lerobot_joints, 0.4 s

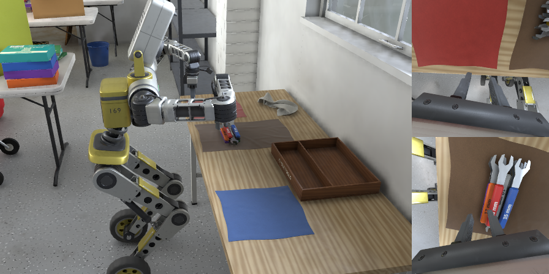R joints 95 23 -90 108 -85 90 -29, 380 -37 71, 0 0 -100, 92 40 1, 32. L joints 114 69 -101 138 104 -91 58, 289 233 102, 0 0 -100, -18 -98 0, 40. Torso joints 219. Base. Camera 51 -1626 866, 14 87 -47, 99 -16 0
{"right_j1.pos": 95.2, "right_j2.pos": 23.4, "right_j3.pos": -90.5, "right_j4.pos": 107.6, "right_j5.pos": -85.2, "right_j6.pos": 89.9, "right_j7.pos": -29.4, "right_grip.pos": 29, "left_j1.pos": 114.0, "left_j2.pos": 69.0, "left_j3.pos": -101.2, "left_j4.pos": 138.3, "left_j5.pos": 103.9, "left_j6.pos": -91.4, "left_j7.pos": 58.3, "left_grip.pos": 36, "t1.pos": 218.6, "forward.pos": 0.0, "left.pos": 0.0, "turn_left.pos": 0.0}

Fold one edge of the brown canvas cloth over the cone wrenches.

{"right_j1.pos": 94.8, "right_j2.pos": 27.3, "right_j3.pos": -89.5, "right_j4.pos": 114.2, "right_j5.pos": -84.8, "right_j6.pos": 90.6, "right_j7.pos": -42.9, "right_grip.pos": 33, "left_j1.pos": 111.7, "left_j2.pos": 63.9, "left_j3.pos": -101.6, "left_j4.pos": 138.5, "left_j5.pos": 102.5, "left_j6.pos": -88.2, "left_j7.pos": 64.8, "left_grip.pos": 39, "t1.pos": 218.6, "forward.pos": 0.2, "left.pos": 0.1, "turn_left.pos": 0.0}
